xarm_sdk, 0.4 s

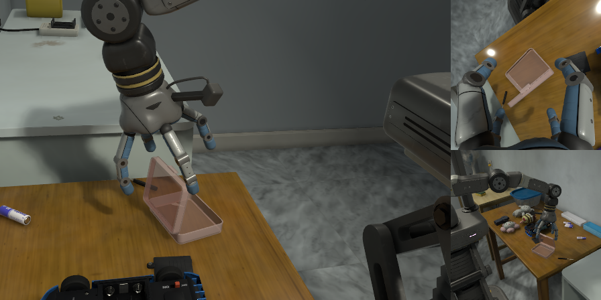R 192 440 102, 9 -32 -94, -26 91 -33, 117, tips 0 -66 123, 65 0 123, 0 65 123, -66 0 123. Camera -399 555 420, 85 -28 -44, -27 -96 8
arm.set_servo_cartesian([192.0, 439.6, 102.2, -160.7, -0.2, -164.1])
arm.set_gripper_position(792)
arm.move_thumb(0.0, -65.8, 123.1)
arm.move_index(65.3, 0.0, 123.3)
arm.move_middle(0.0, 65.1, 123.5)
arm.move_ring(-65.7, 0.0, 123.4)

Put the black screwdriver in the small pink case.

arm.set_servo_cartesian([199.9, 411.4, 133.1, -170.7, -0.3, -164.0])
arm.set_gripper_position(796)
arm.move_thumb(0.0, -65.4, 123.1)
arm.move_index(65.7, 0.0, 123.2)
arm.move_middle(0.0, 65.8, 123.4)
arm.move_ring(-66.1, 0.0, 123.4)
